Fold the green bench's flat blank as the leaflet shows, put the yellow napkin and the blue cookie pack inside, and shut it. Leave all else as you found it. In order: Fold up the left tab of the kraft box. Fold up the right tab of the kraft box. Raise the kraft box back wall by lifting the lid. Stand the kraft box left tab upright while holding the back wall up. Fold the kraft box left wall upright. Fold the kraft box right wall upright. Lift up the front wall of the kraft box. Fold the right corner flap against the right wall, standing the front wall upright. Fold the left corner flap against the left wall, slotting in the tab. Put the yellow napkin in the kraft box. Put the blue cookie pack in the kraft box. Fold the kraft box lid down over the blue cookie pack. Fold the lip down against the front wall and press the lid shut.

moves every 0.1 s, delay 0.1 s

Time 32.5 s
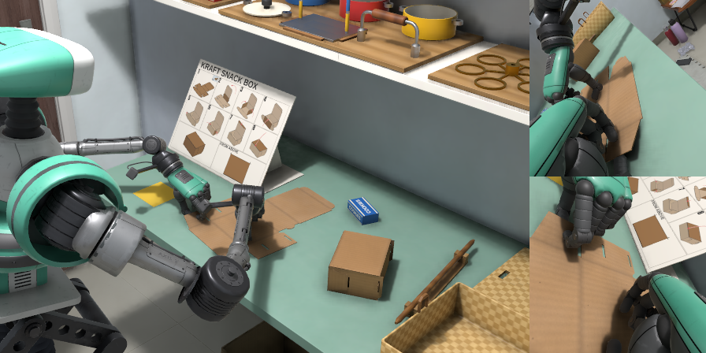C529 R492742620510599514488487598020t516522606i517571607m506544574r490540566l479539560e480699507 L458743634524597495429521568008t518470606i518438606m506456565r490459559l479459553e349702657

Rt502504501i500496500 L501500501i500501500
L500491502t500500499i500501500m500501501r500501501l500500501
R498507500t501504501i500496501 L500485504501500502500t500501500i500499500r500501501
R498490501i500496501 L499482505504499504500t500502501i500497500
R499480491501497500500i501496500 L509487502505497505500t500503501
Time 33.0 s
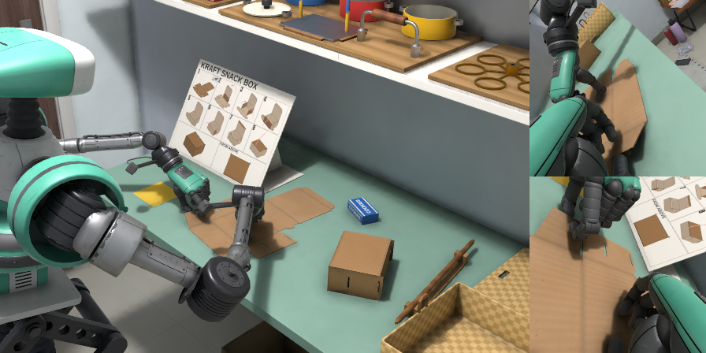C529 R491743619509599513489488599016t515525605i517567608m506544574r490540566l479539560e480699507 L458739635522597496429519568008t518470606i518437606m506457565r490460559l478459553e349701658

R501478472500493499500t501503500 L526493495503492503500t499506500i499494500m500500502r500500502l500500501
R500489455499489499500t500503500 L543499488500488502500t499506501i499494501m500500505r500500503l500500502
R501497448498487499500t500502500 L552500485499485501500t499504500i499495501m500500506r500500504
R501502447497486499500t500503498i500495498m500500499r500500499l500500499 L551503486499485500500m500500506r500500504l500500502
R501504449497486499500t501500500i499500500m501500500r501500500l501500500 L544508489500487499500
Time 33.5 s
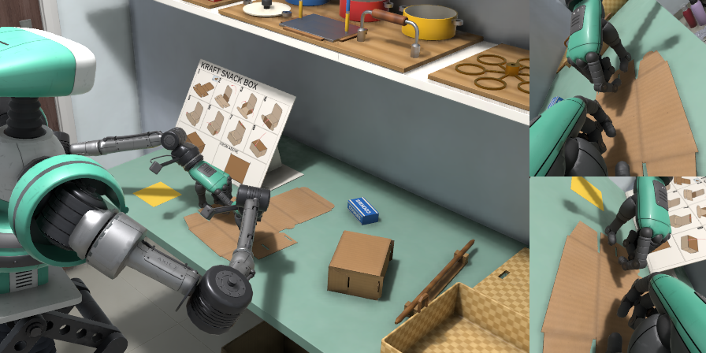C529 R491736602509599513473489596010t517529606i518564608m506544574r490540566l479539560e482694494 L475737631517599501417514555019t517477607i517430607m506457571r490460563l478459555e364703656

R500508459497489499500t500502499i500497499m500500499r500500499 L529513493500491500500i500499500r500500502l500500502
R500514475498494500500t500500501i499502501m500500501r500500501l500500501 L514516497r500500502
R501517490i500501501 L503516499l501502503
R501517497 L500514500m500500501
R500511500 L500512500
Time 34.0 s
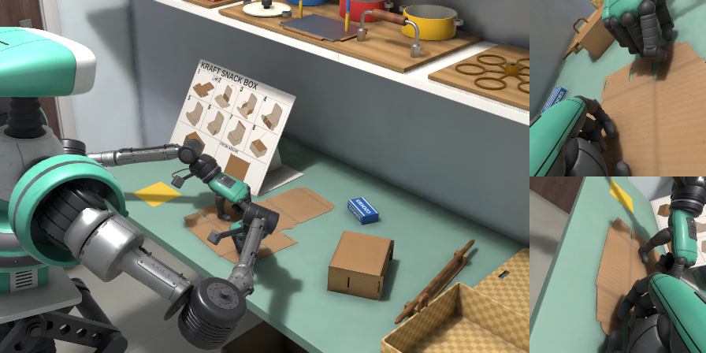C529 R491742588508599511462493592008t517530606i518563608m506544574r490540566l479539560e479691481 L485743629516599503412513546019t517477606i517429607m506457574r490460566l479461559e374707650

R500506500 L500514500
L500515500500500500500
hold
Lt500502503
Rt501499501
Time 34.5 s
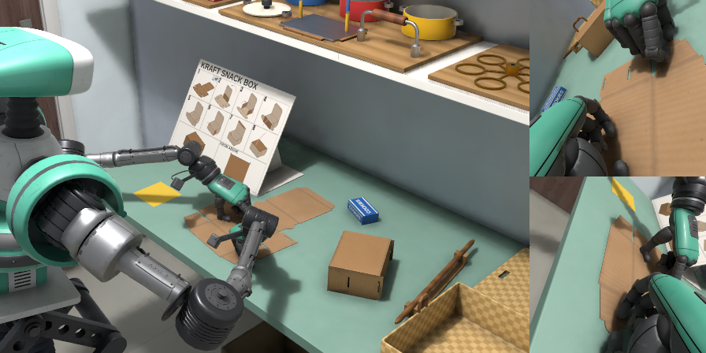C529 R491743588509599512462492592008t517531606i518563608m506544575r490540567l478539560e479692481 L485744629517599504412513546018t517476604i517429607m506457574r490460566l479461560e374707650

Ri499501500 Lt500502504
R501504500 Lt500503504
R502503499501499501500
R503503499503498502500 Lt500503505
R501502500t502498502 Lt500503505
R500502503 Lt500504505
R498502505 Lt500504505
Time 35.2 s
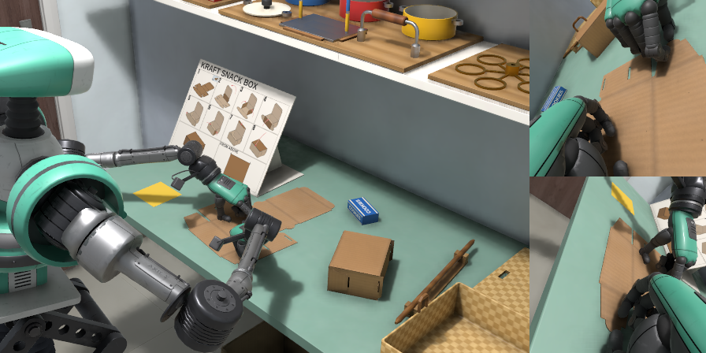C529 R491743588507599515460489591007t517531606i518564608m506544575r490540567l478539560e478692480 L485744629516599504412513546019t517477605i517429607m506457574r490460566l479461560e375707650

R497502506t501498502 Lt500504506
R498503505497500499500i500499500 L500515500
R499502503495500498500 Lt500504506
hold
Rt500500501
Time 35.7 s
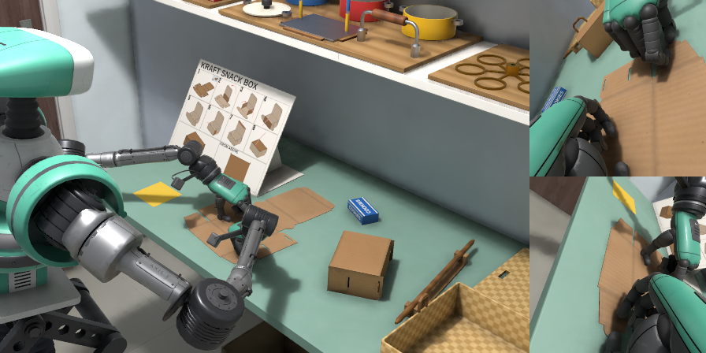C529 R490743589509599511460493591009t518529607i518564608m506544575r490540567l478539560e479692482 L485743629517599504412513546020t516478606i517429607m506457574r490460566l479461560e375707650

hold
hold
R501504502497500499500t500501500
R500504503494500498500e505497508 Lt501504505
R500503504493500497500
R501502503494500497500
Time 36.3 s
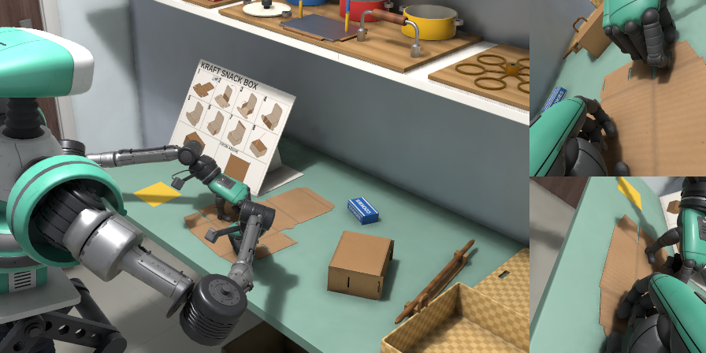C529 R490743589511599506460499592009t517529607i518563607m506544575r490540567l478539560e480692484 L485743629517599504412513546019t516477606i517429607m506457574r490460566l479461560e375707650

R501501502493500497500i500501501
R501501501492500497500t500501500 Lt501504505
R501501501491500497500
R501501501491500497500t500500499i500502501
R501501501494500497500
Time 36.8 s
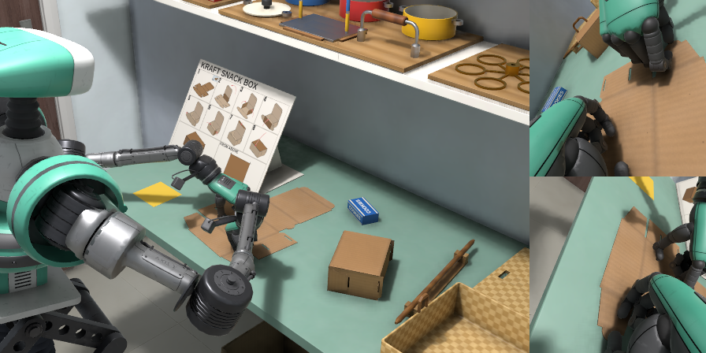C529 R490742589516598493460513591008t518531607i518563607m506544575r490540567l478539560e482691489 L485743629517599504412513546019t517477606i517429607m506457574r490460566l479461560e375707650

Ri499502501 Lt501504505
hold
hold
R503501500504500503500
R503499499508500505500
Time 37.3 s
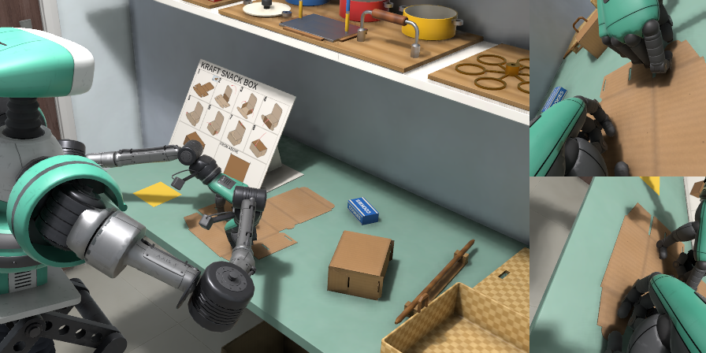C529 R490742589518598490461516590008t518530606i518564607m506544575r490540567l478539560e483690491 L485743629517599504412513546019t517477606i517429607m506457574r490460566l479461560e375707650

R504498498511500505500i500501501
R504497498511500505500i500499500
R506499496510500505500
R507501495509500505500 Lt501504504
R506505495506500503500
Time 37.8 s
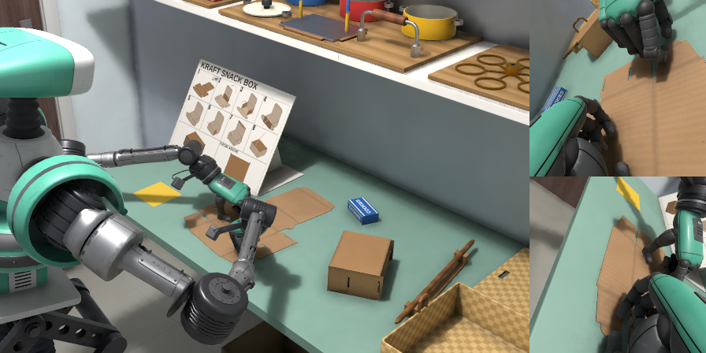C529 R491741588510599508460497592009t518530606i517564608m506544575r490540567l478539560e481690483 L485743629517599504412513546019t517477606i517429607m506457574r490460566l479461560e375707650

R504507498
R502508500
R500507503
R499505504
R497504506
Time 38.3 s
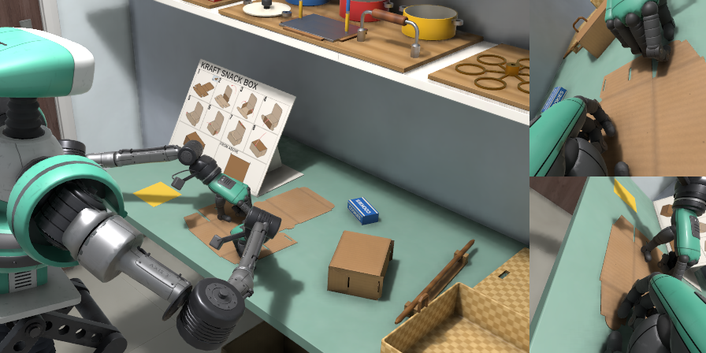C529 R492743587509599512460492591008t518530606i518563607m506544575r490540567l478539560e479691481 L485743629517599504412513546020t517478606i517429607m506457574r490460566l479461560e375707650

R497503507
R497503507 Lt501503504
R498503505498500500500
R498503505497500499500
R499503504497500499500
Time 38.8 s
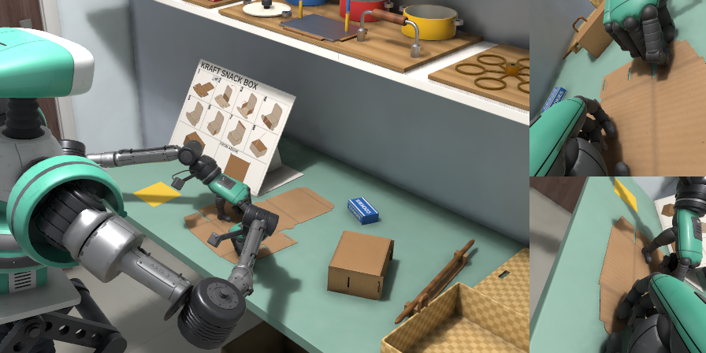C529 R491743588509599510460494592010t517529607i518563607m506544575r490540567l478539560e479692482 L485743629517599504412513546020t516478606i517429607m506457574r490460566l479461560e375707650

Rt500503500
Rt500503499i499502501
Rt500504499 Lt502503504
R499503504i500502501
R499503504497500499500
R499502504493500497500t501505498
R498502504489500496500 Lt502502504
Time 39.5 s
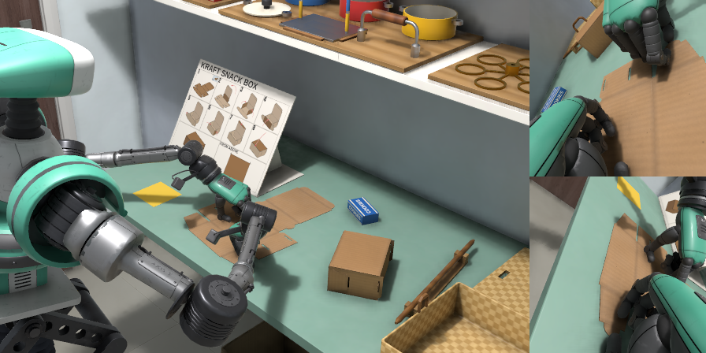C529 R491743588511599506460499592010t517528608i518563607m506544575r490540567l478539560e480691484 L485743629517599504412513546020t516478606i517429607m506457574r490460566l479461560e375707650

R498501505488500495500
R497500505492500497500t500506497i499502502
R497500506498500499500t501507497
R496500507505500503500t501507496
R495500508512499506500t501508496
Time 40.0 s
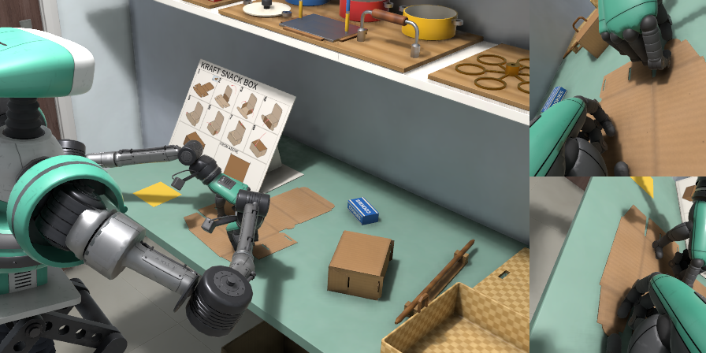C529 R490742589516599495461511591011t517527608i517564608m506544575r490540567l478539560e482691489 L485743629516599504412513546020t517478605i517429607m506457574r490460566l479461560e375707650

R494501509516499508500t501509495
R494503509517500509500i500499499
R496504509515500508500t501511494e493504488
R497506508512500506500 Lt505501504
R498505508508500503500
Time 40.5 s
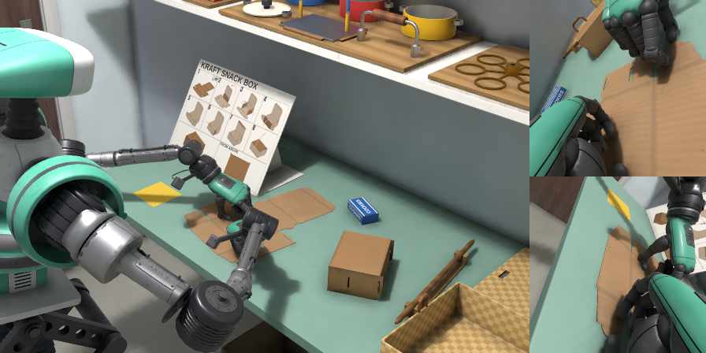C529 R489742591505598519461484590013t518526607i517564608m506544575r490540567l478539560e479692481 L485743629517599504412513546020t514478606i517429607m506457574r490460566l479461560e375707650

Lt506501503
R498504506501500501500t499510498
Lt507501503
hold
hold
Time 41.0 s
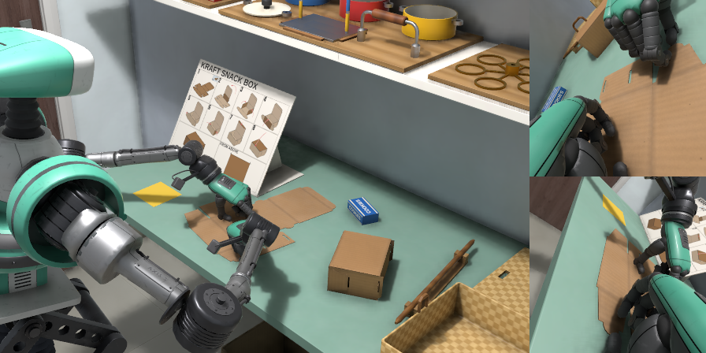C529 R488742591503597523461480590011t518528606i517564608m506544575r490540567l478539560e478693480 L485744629517599504412513546019t515477605i517429607m506457574r490460566l479461560e375707650

Lt507502504
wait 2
R499504505494502498500
R499504504487504495500 Lt507502504
R500502504485503494500
R500500505487501494500t500509498
